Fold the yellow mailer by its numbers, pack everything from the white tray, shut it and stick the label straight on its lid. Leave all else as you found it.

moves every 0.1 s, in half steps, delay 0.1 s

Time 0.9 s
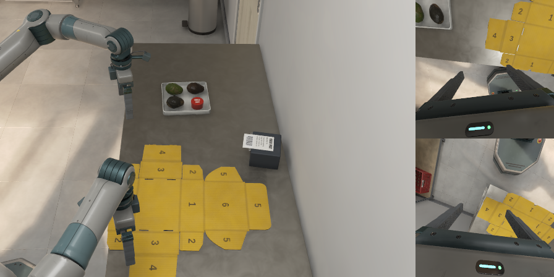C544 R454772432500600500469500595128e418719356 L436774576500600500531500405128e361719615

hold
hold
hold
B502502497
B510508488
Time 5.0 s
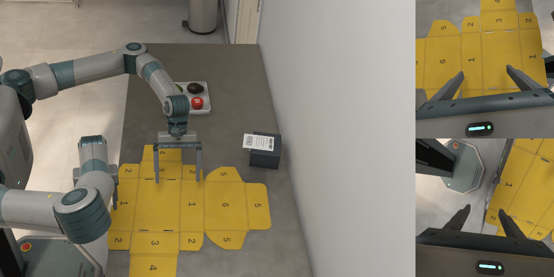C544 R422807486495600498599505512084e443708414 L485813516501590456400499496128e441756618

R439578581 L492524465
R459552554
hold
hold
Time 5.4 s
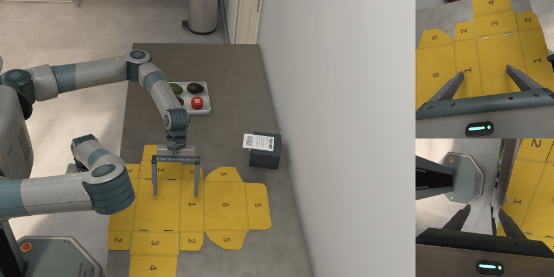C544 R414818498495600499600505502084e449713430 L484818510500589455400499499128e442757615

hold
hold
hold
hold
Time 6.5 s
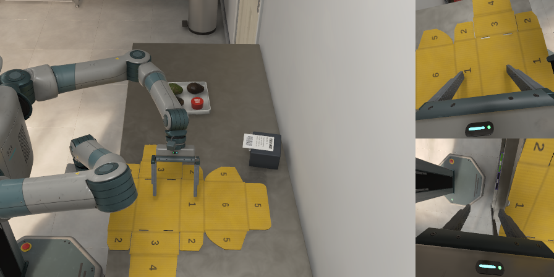C544 R413819499495600499600505502084e450714431 L483817510500589455400500499128e442757615

R504528500 L500532500
R504538500 L500546500
R502536498 L500546498
R500524500e508518500 L498532498
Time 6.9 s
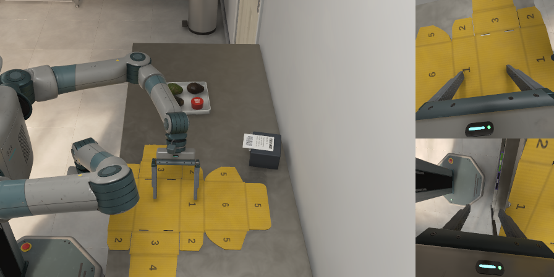C544 R414824499494600499600506502084e451719432 L484823510500589455400499499128e442761615

R498512498e502506502
hold
hold
R500500500
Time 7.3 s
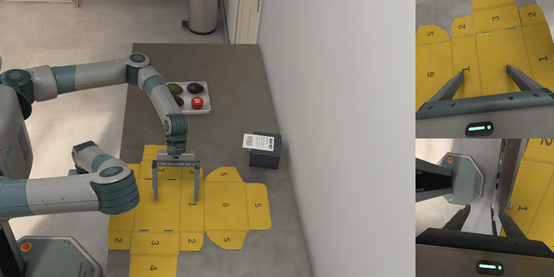C544 R413826499495600499600505502084e452719433 L484823510501589454400500498128e442761615

hold
R506496500 L496518500
R518490501 L496520500
R524488499
R522490499
R514488499
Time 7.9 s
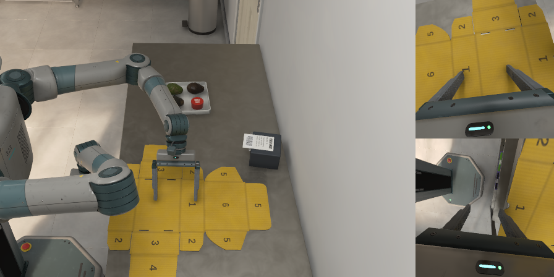C544 R416825499495600499600505502084e451719431 L484823510501589454400500498128e442761615

R512482499
R514470499
R518460499
R524450501
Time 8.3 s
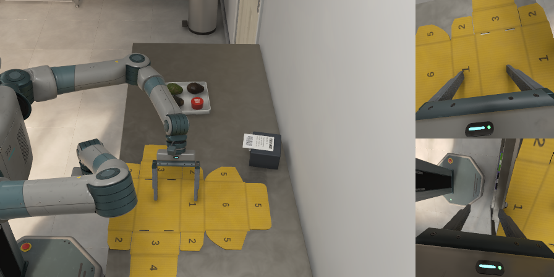C544 R417822499493600499600507502083e450717429 L484823510501589454400500498128e442761615

R532444502
R540444502
R548448501e482466473
R554454501e484470473
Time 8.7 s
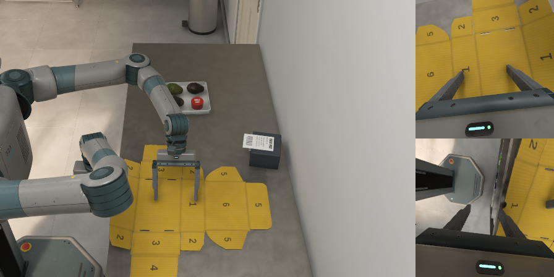C544 R420814499493600499600507502083e448712425 L484823510501589454400500498128e442761615

R556458501
R550456501
R536450500
R528456500502500494500
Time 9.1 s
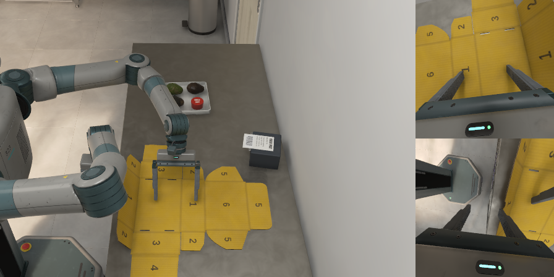C544 R428806499494600499600506502084e445708422 L484823510501589454400500498128e442761615

R528472502501500488500
R534514500501500488500
R542560500
R548598499e529564512
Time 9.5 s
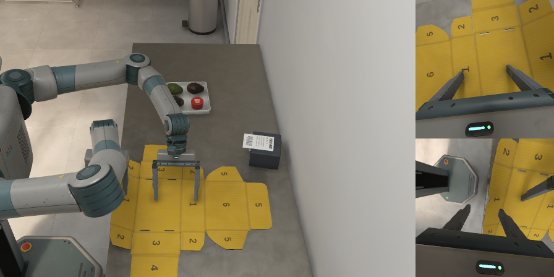C544 R433804499499600500600501502084e445707421 L484823510501589454400500498128e442761615

R548618499
R546594499
R542542498
R540490500
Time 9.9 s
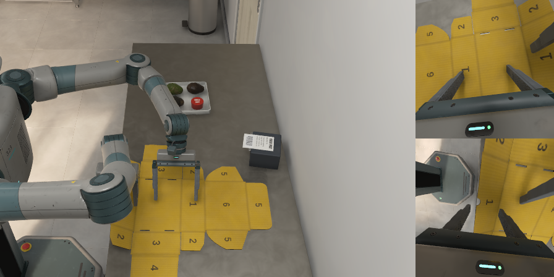C544 R441820499499600500600501502084e449718423 L484823510501589454400500498128e442761615

R540460500
R542450500
R552448499
R548458499
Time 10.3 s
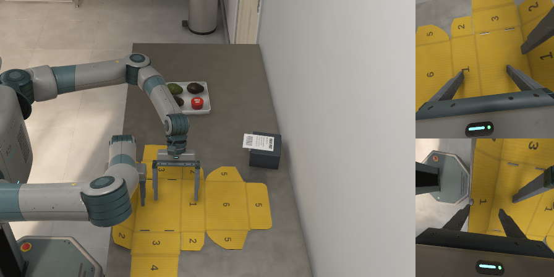C544 R447815499499600500600501502085e448715421 L484823510501589454400500498128e442761615

R534472500
R516486499
hold
hold
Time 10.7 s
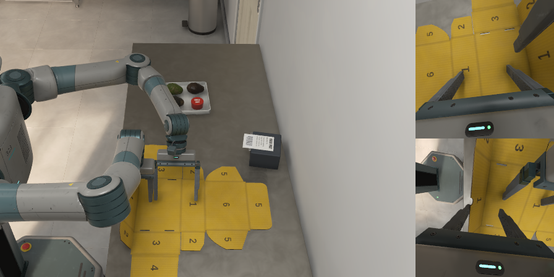C544 R452811499499600500600501502085e447714420 L484823510501589454400500498128e442761615

hold
R498500500500500498460
R494502500500500498460
R492504500500500500460
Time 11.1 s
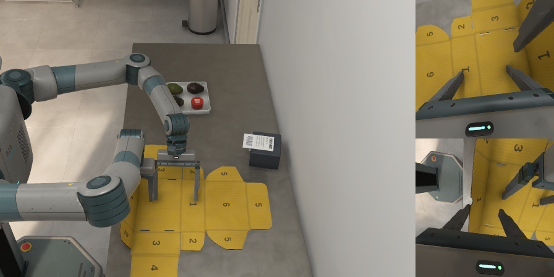C544 R452811499500600500600500502061e447714420 L484823510501589454400500498128e442761615

R490506497500500500460 L494516498
R492506498500500500463 L494498498
L500480500
L531476510
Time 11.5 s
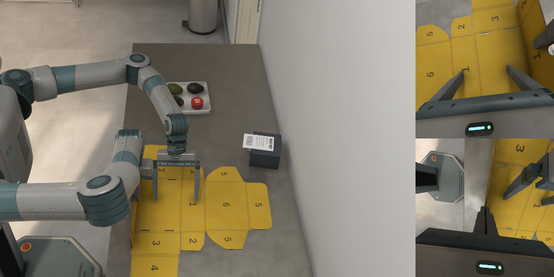C544 R451811499500600500600500502002e447714420 L484823510501589454400500498128e442761615

L571476522
L600484534e516492471
Re500498502 L614492539
L618494539500498498500
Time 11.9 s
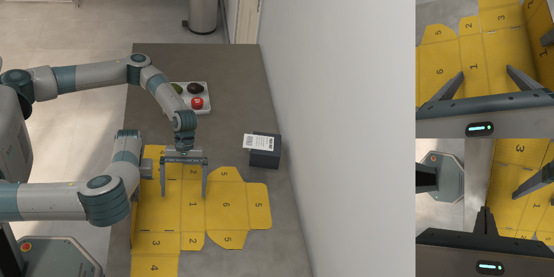C544 R451811499501600500600499502002e447713420 L495820514500589455400499499128e444759611

R498500498500500502500 L612498537
R502478498500500508500 L581514527
R510450499499500516500 L545532515
R524416499501500522500 L516532507
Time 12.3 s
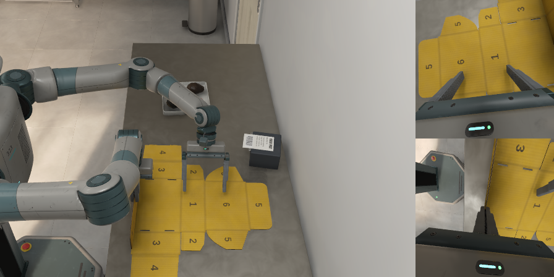C544 R451810499499600500600501502002e447712420 L511821519500589454400499498128e447761605

R538394502500500526500
R556384501500500526500
R574384502501500524500
R594392503499500524500
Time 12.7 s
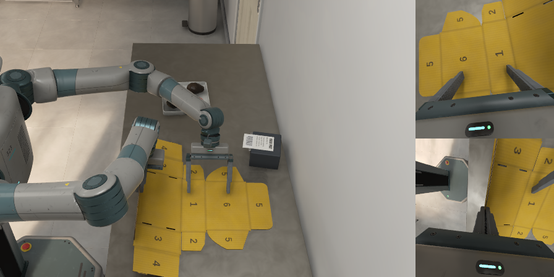C544 R457794499483599499599517502003e446711420 L513823519501589454400500498128e447762605

R610404504499502524500e516504567
R614426505498502526500e521516585 L498510500
R612446505499502524500
R580470503499502520500
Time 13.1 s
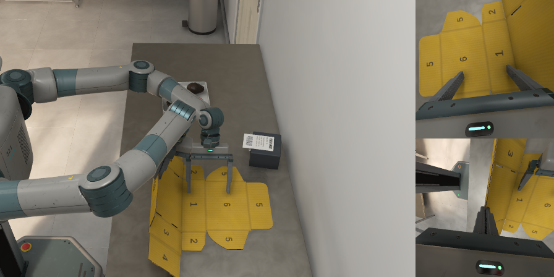C544 R472780500470595499595530502003e448712428 L513823519501589454400500498128e446762605

R512500501500502508500
R446530499 L500492502508496500500
R402560498 L502444508526488504500e518438467
R390586496500500500500 L515398521542478506500e528390440
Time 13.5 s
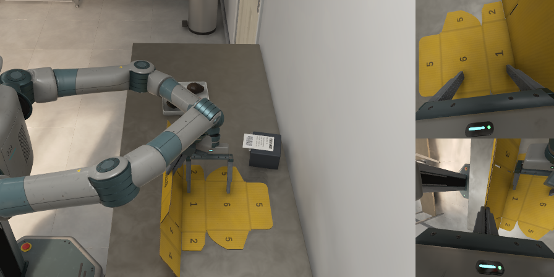C544 R476779500462593499593538502003e450715431 L513823520501590456400500497128e447759604

R394612496499500510500 L541366544554472507500
R410626495499500518500e517572479 L564376566556470507500
R436628496501500524500e522586497 L576404575552472507500
R460622498500500526500e523594511 L578428575546474507500
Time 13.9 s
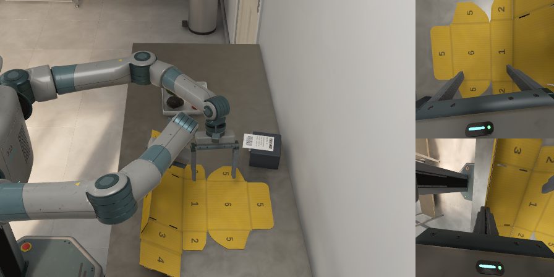C544 R462793500460591499591540502003e451720426 L518807525502598478401498485128e451744594

R482602499500500536500 L559452560534480504500
R498582500499502550500 L534470536
R510562501498502562500
R512542501499502554500 L502496508
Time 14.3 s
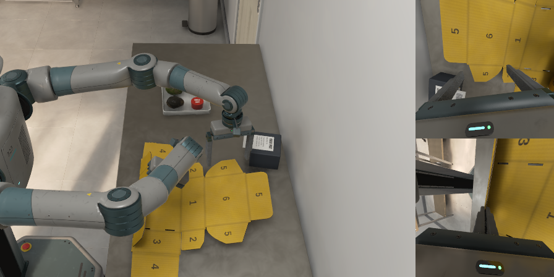C544 R459812499440580499580560502003e455740432 L529797535500600499404499472128e453735576

R506524500 L498498504502500500500
R494506500500500498500
R482494499500500464500
R474488498502500440500 L496498498
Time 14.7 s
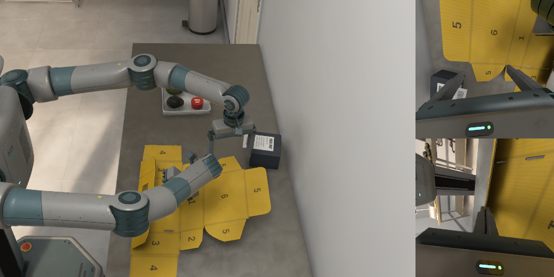C544 R460815500428569499569572501003e456745435 L530797536500600500404500472128e453735575

R470484498502500428500
R464488498501498418500e470378432
R460490498501498412500e463370446
R458494498501498408500e460368472
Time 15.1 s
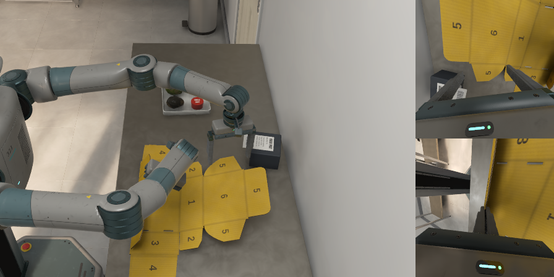C544 R457813500455589499589545501003e453732425 L529797536500600500404500472128e454735575

R458500498501498406500
R458508496501498408500
R456512495499498410500e482420573
R464512498500498426500e497460580
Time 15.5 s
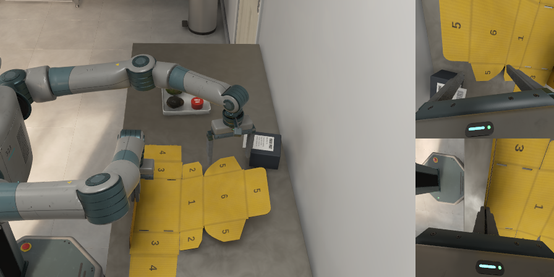C544 R450811500505600500600495501003e446710422 L529797536500600500404500472128e454735574

R474510498501498452500
hold
hold
hold
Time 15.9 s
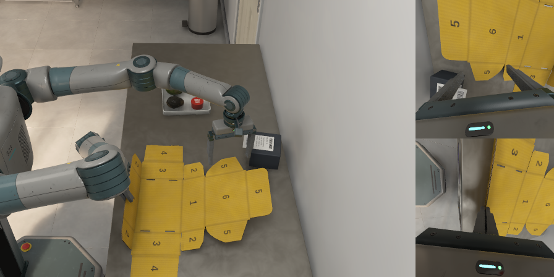C544 R446812499537593500593463501003e446705432 L530798536500600500404500472128e454735574

hold
hold
hold
R496502500500498502540 L500508500
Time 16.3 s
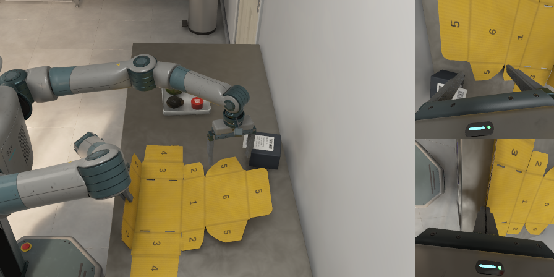C544 R446812499538592500592462501003e446705433 L530797536500600500404500472128e454735575

R496502500500498502540 L502518498
R496500500500498500540 L504526498
R500498500500500504540 L504528496
R524504499498500526540e494496466 L504526498
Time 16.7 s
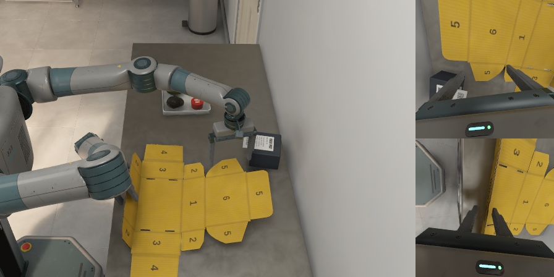C544 R446813499537593500593463502076e446705433 L531801536500600500404500472128e454737573

R552508499499502550540e497514442 L504524498
R566514500500502562540 L506526498
R558522501502502560514 L506528496
R536534502503500546500 L506530496
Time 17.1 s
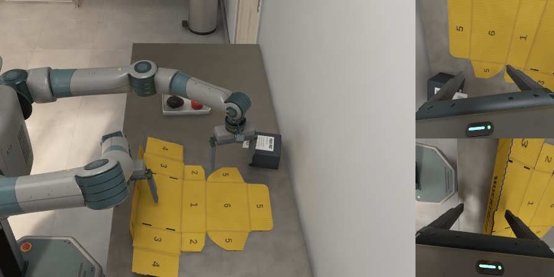C544 R453815499514599498599487501128e446706426 L532804535500600500404500472128e454739572

R516546503502500528500 L504528498
R502552502501500514500 L504526498
R496554502 L504526500
R498542500 L502520498500502500500
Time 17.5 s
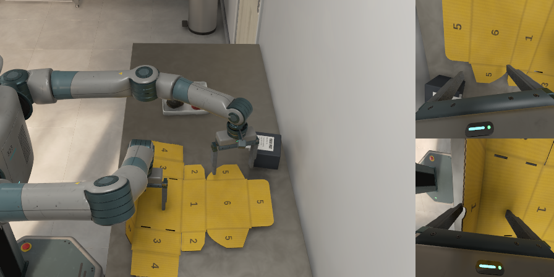C544 R457822499496600500600504501128e449717423 L533809535500600500404500472128e455742569

hold
L498504500
hold
hold
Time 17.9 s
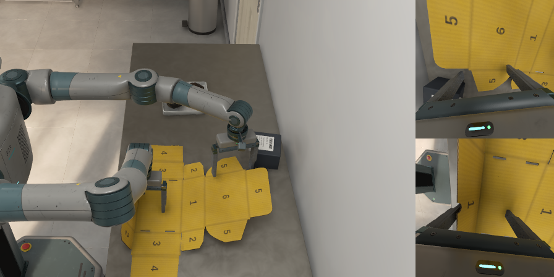C544 R457824499499600500600501500127e450719424 L534811535500600500404500473128e455744567

L498500500
L494502500
L478514499
L464522500
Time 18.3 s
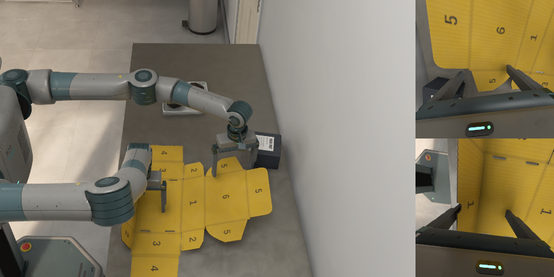C544 R457824499499600500600501500127e450719424 L533812534500600500404500473128e455744568

L456522501
L458514502e493502558
Re504512504 L464502500e493492544
L468486500500502500500
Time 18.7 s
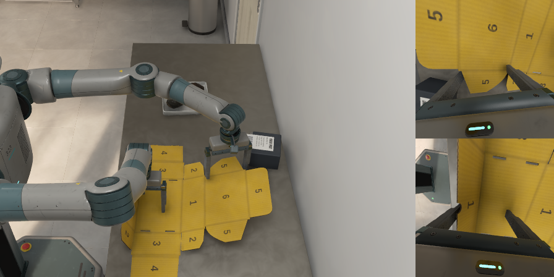C544 R457824499499600500600501500127e450719424 L527815535500600500404500473128e454745577

L466460500
L458438502500504502500
L444418503500506502500
L430408502500510504500
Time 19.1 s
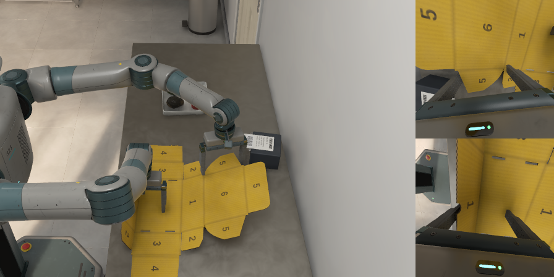C544 R457824499499600500600501500127e450718424 L522806535502600500403502474128e452739586

L418406503500512504500
L408410503500514504500e475446559
L400416504500514504500
L394422504500516504500
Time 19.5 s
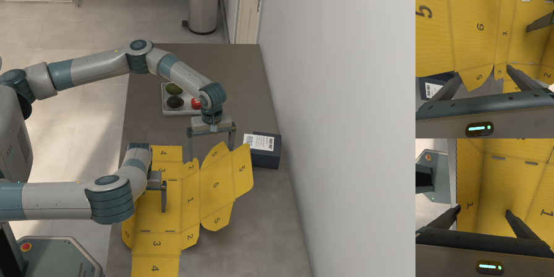C544 R457824499499600500600501500127e450718424 L511793536502600500402502480128e450732594

L389430506500516504500
L385440507500518504500
L381450509500518504500e467468558
L389460508500516502500
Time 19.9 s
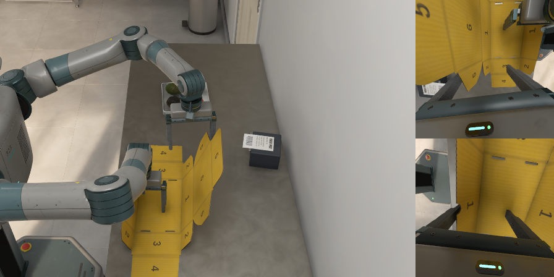C544 R457824499499600500600501500127e450718424 L491781537501600500401501490128e443724607

L422474505500512502500
hold
hold
hold
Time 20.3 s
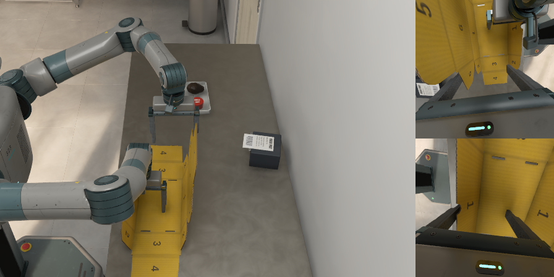C544 R457824499499600500600501500127e450718424 L482778538501600500400501495128e440721611

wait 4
L500502498
hold
hold
hold
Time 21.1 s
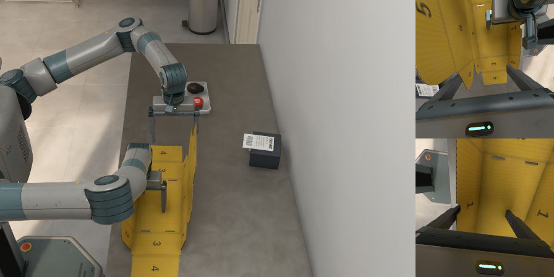C544 R457824499499600500600501500127e450718424 L482778538500600500400500495128e440722611

L520512495482504499460
L539526490460508500460
L541552480430508498460
L530572474408504497460e451650617
Re506518500 L514588471400502496460e433668624
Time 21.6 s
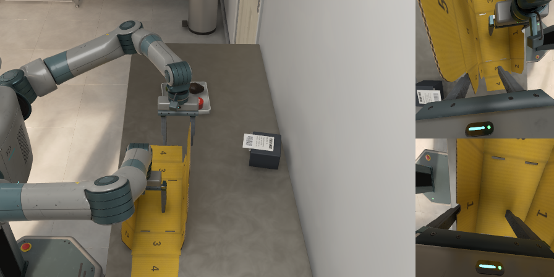C544 R457824499499600500600501500127e450718424 L486782536500598483400499498077e439729617

L506594472400500496471e421672612
L501600476408498497500e421672586
L503604484416498497500e424666562
L502586494438496498500e442636535
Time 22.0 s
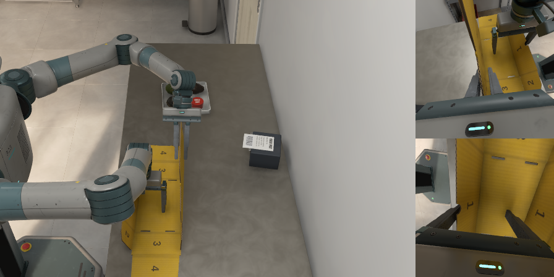C544 R457824499499600500600501500127e450718424 L488797531500576435400500500020e429755635

L502558500462498500500e463584518
Le484548503
L500512496494500500500
hold
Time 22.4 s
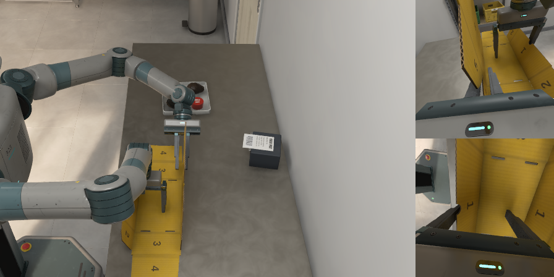C544 R457824499499600500600501500127e450718424 L488808531501555417400500498020e421772640

L498500498
R498508498 L498500498500500500480
R498494500 L500500498
R497476488 L502500498
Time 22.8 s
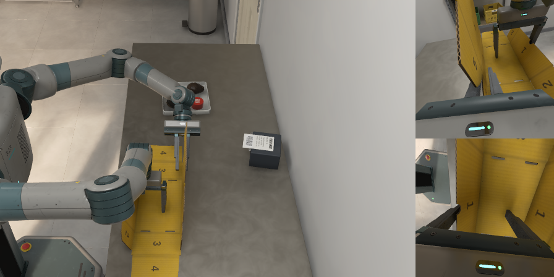C544 R457824499499600500600501500127e450718424 L488808531502555417400500498003e421773640

R499450446504498504500
R500428398508500502500e451462377
R502424368522500501500e424468323 L498500498
R502434360534500500500e402496290
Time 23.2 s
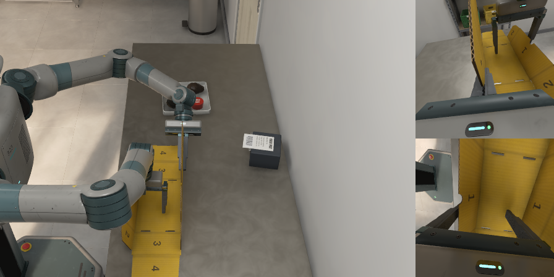C544 R457819493497600501600503501128e447715416 L489808531501555416400500498003e421773640

R502450362544500501500e385536275
R502468362548500499500e369568280
R510480360550500499500e358590297 L494502498501500486500
R528486357552502499500 L484506499501500454500
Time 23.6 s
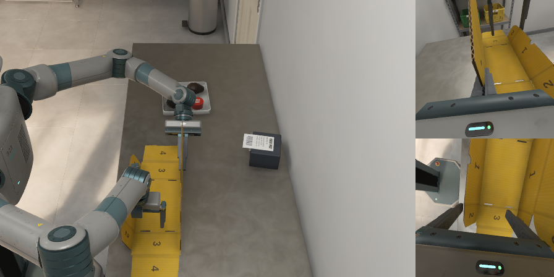C544 R458810471497597522600503501128e429717381 L489808531501555417400500498003e421773640

R561490373556502499500 L476512501503500422500
R605496416558502499500 L474520502504500398500e416528559
R644502462558500497500 L482524503504502400500e423530550
R666504498556500497500 L500522504502502426500e452526527
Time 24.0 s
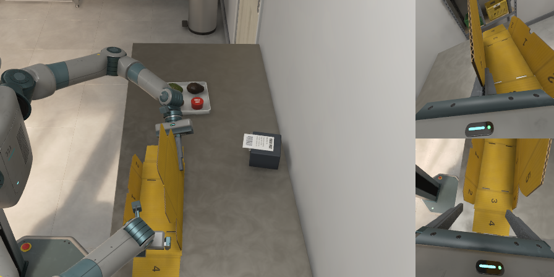C544 R465808451498586551600502501128e409734357 L486808530519552417405532498003e413775647

R654504511548502497500 L526512504502502470500
R603502512534502496500 L554498503500500530500
L570486500500500576500
L572484500500500604500e620470405
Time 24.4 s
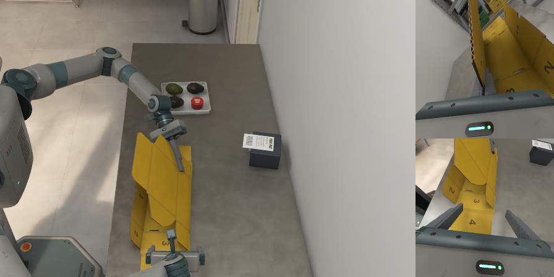C544 R490809450498568573600501501128e417747362 L490810531528548417413550499003e413776646

L564488500498500604500e618472395
L544496501500500574500e583478421
L522500499500498540500
hold
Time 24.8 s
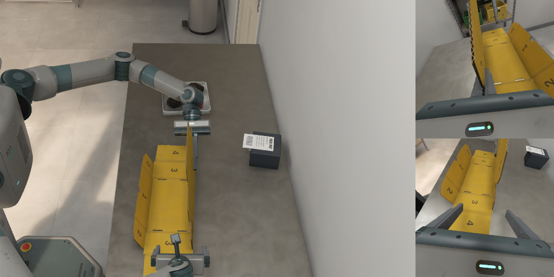C544 R492809450499567575600500501128e417747362 L499807531502555417400503500003e426773634

hold
hold
hold
hold
